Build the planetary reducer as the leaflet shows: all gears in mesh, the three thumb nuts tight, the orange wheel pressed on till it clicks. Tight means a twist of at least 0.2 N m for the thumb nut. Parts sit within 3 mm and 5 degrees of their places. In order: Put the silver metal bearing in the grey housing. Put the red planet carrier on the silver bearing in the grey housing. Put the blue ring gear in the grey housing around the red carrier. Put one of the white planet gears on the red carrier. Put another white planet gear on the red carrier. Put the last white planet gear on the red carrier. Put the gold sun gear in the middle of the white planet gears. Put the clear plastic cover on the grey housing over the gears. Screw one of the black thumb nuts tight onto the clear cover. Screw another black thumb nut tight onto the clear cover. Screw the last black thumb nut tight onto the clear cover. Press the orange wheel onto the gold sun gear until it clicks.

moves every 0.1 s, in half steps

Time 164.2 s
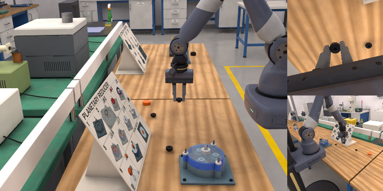C522 R530638575500600501400500504025e571506569

R498498390497432501500
R498498390498432499500
R498500390498432499500
R498500390497430501500
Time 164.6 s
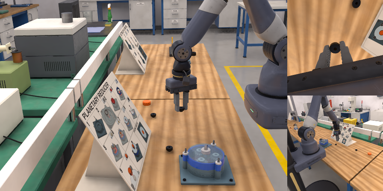C522 R530637551500600501412501452025e571506555

R497500391497432501500
R498498390498432499500
R498498390500432500500
R499500392497432501500
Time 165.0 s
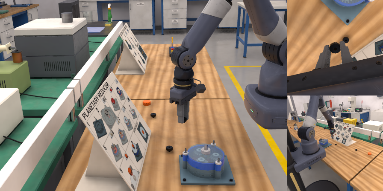C522 R530637527500600501448501414025e572507542

R499500392497432501500
R498500394498434499500
R500506400498436499500
R500514414498442499500
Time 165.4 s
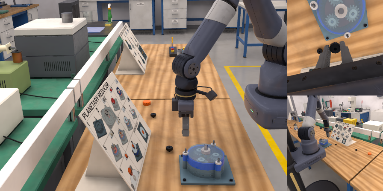C522 R529638503500600501498501400025e572512529

R499524448497462501500
R500532481499482502500
R500522500
hold
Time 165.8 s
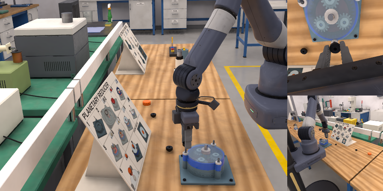C522 R529644496500600501516501401025e570517524

hold
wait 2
R502498504
R501498505
hold
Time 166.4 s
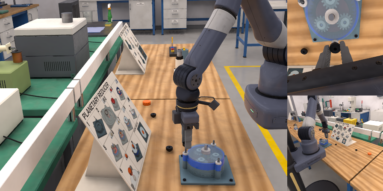C522 R529644496500600500516500401025e569516524

hold
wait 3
R501498503498500499500
hold
hold
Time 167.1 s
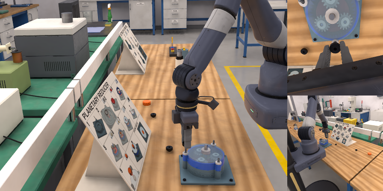C522 R529644497500600500516500401025e569516524

hold
R502500501
R499502502
R499502502
R501502503
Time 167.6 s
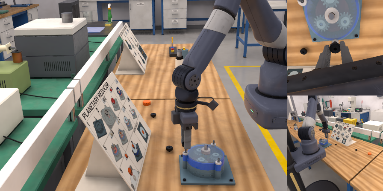C522 R529644496500600500516500401025e569517524

R501504503
R501504503
R501504503
R502504501
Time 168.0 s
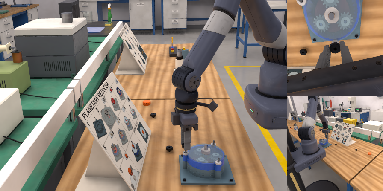C522 R529646496500600500516500401025e568518524

R502504501
R501506503
R501510503
R502510501
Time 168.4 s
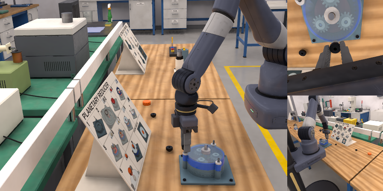C522 R529647497500600500516500401025e567519523

R502508501
hold
R502498501
hold
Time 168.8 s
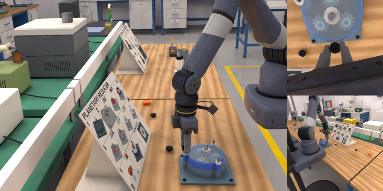C522 R529648497500600500516500401025e567519523

hold
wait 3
R502498501500544500500
R502498501500588500500
R502498501500604500500
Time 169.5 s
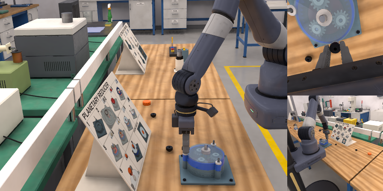C522 R529648497500600500493500400025e567519523

R500498500500606500500
R500498500500604500500
R500498500502604501500
R500498500502604501500
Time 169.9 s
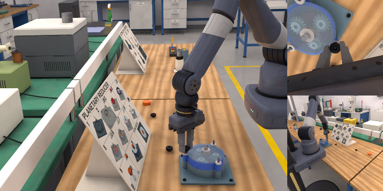C522 R529648496500600500417500444025e567519523

R500498500500604500500
R500498500500606500500
R500498500500606500500
R500498500500604500500
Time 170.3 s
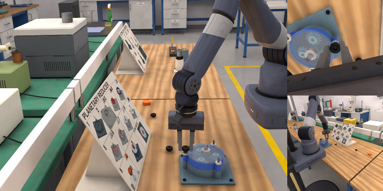C522 R529648496500600500402500521025e567519523

R500498500500604500500
R500498500500606500500
R500498500500606500500
R500498500500604500500
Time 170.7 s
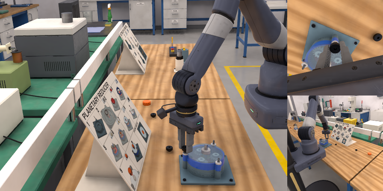C522 R529648497500600500439500579025e567519523

R499498502500604500500
R499498502500606500500
R499498502500604500500
R499498502500604500500
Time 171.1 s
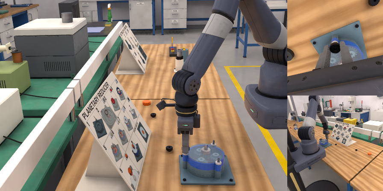C522 R529648497500600500523500597025e567519523

R499498502500606500500
R499498502500606500500
R499498502500606500500
R499498502500606500500
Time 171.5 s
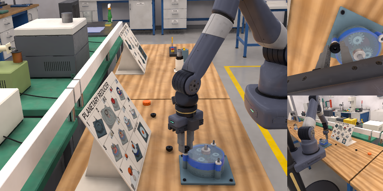C522 R529648497500600500586500551025e567519523

R501498503500606500500
R501498503500604500500
R501498503500606500500
R502498501500606500500
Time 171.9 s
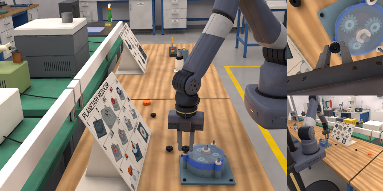C522 R529648497500600500596500473025e567519523

R502498501501598498500
R502498501501560498500
R501498503500520500500
R501498503500504500500
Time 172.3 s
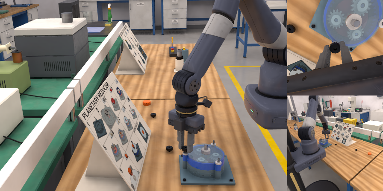C522 R529648497500600500574500433025e567519523

hold
hold
R500498500500454500515
R500498500500408500507
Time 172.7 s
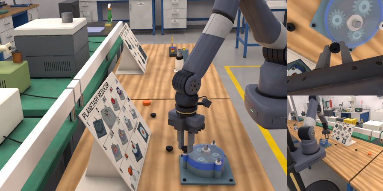C522 R529648497500600500582500443025e567519523

R500498500500392500500
R502500501500390500500
R502500501500390500500
R502498504500392500500
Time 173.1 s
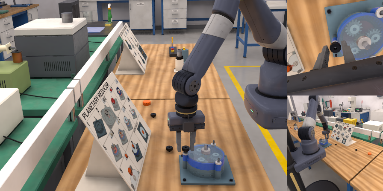C522 R528648496500600500597500522032e567519523

R502498504498392499500
R501498503498392499500
R502498501500392500500
R502498501500392500500
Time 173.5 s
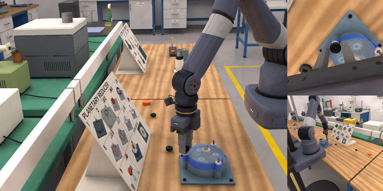C522 R529648496500600500550500587032e567519523

R501498503500390500500
R501500503500390500500
R502500501500390500500
R502498501500392500500
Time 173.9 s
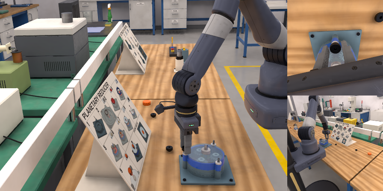C522 R529648496500600500469500595032e567519523

R501498503498392499500
R501498503498392499500
R501498503500390500500
R502498501499390502500
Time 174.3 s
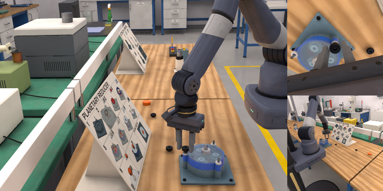C522 R528648496500600500409500541032e567519523

R502498501499390502500
R501498503500392500500
R501498503500392500500
R502500501500392500500
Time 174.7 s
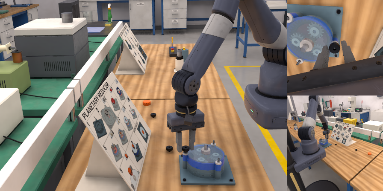C522 R528648496500600500408500460032e567519523

R503500502500390500500
R502498504500392500500
R501498503500392500500
R502498501500392500500
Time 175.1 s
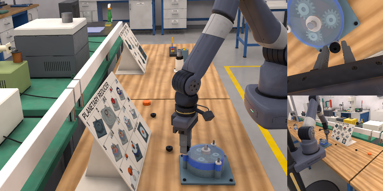C522 R529648497500600501468501405032e567519523

R502498501498392499500
R501498503497406501482
R501498503499482502500
R502498501500564500500
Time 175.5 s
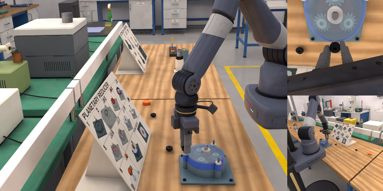C522 R529648497500600500520500402025e567519523

R502498501500602500500
R502498501500612500500
R502498501500612500500
R502498501500610500500
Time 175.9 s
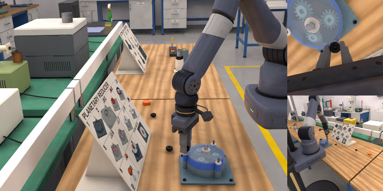C522 R529648497500600500443500418025e567519523

R502500501500608500500
R500500500500610500500
R500498500500608500500
R500498500500608500500
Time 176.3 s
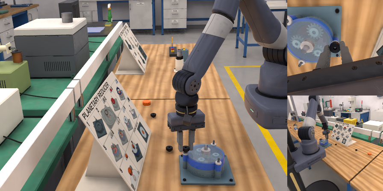C522 R529648497500600500401500486025e567519523

R500498500500608500500
R500500500500610500500
R500500500500608500500
R500500500500608500500
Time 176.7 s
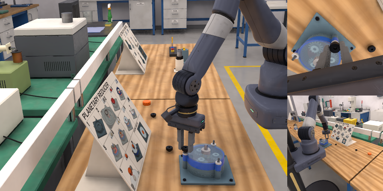C522 R529648497500600500423500563025e567519523

R500500500500610500500
R500498500500610500500
R500498500500610500500
R500500500499610502500
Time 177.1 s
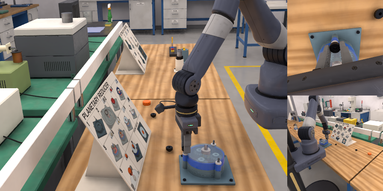C522 R529648497500600500496500600025e567519523

R499500502499608502500
R499500502500610500500
R499500502500610500500
R499498502500608500500
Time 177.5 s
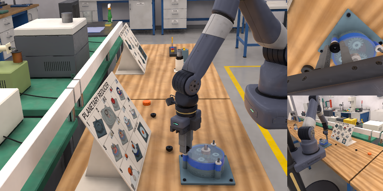C522 R529648496500600500571500571025e567519523

R499498502502608501500
R499500502502610501500
R499500502500610500500
R501500503500608500500
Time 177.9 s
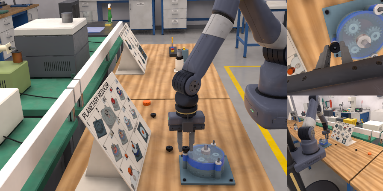C522 R529648496500600500600500495025e567519523

R501500503500608500500
R501498503500602500500
R501498503500562500500
R501498503500522500500
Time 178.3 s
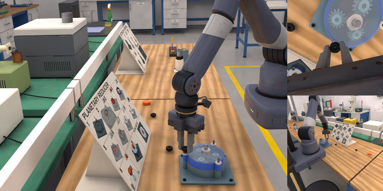C522 R529648496500600500575500434024e567519523

hold
hold
R502498501500452500514
R502498501500406500507
